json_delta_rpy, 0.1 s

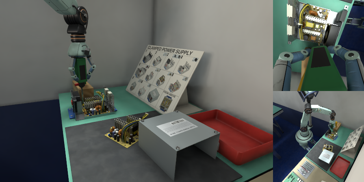R 338 285 139, 0 -4 -100, -96 29 -1, 40, tips 0 -26 145, 31 14 146, -17 16 144. Base. Camera 247 -522 330, 39 87 -31, 91 -41 1

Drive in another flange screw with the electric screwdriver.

{"arm": {"position": {"x": 0.2, "y": 0.3, "z": 3.2}, "rotation": {"roll": 0.0, "pitch": 0.2, "yaw": 1.0}, "grip": 0.18}}
